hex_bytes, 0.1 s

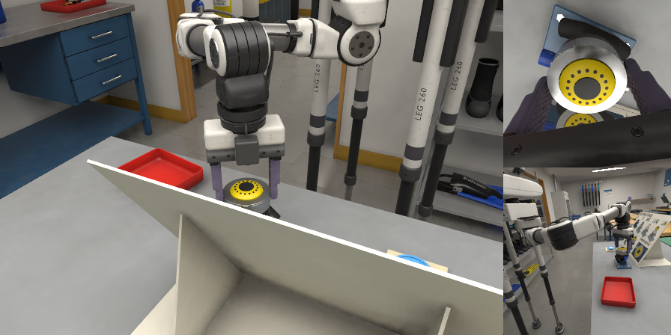R -18 366 508, 0 100 0, 99 0 13, 74. Camera 462, -1 53 85, 100 3 0

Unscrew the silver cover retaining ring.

8008008008007FFA59390
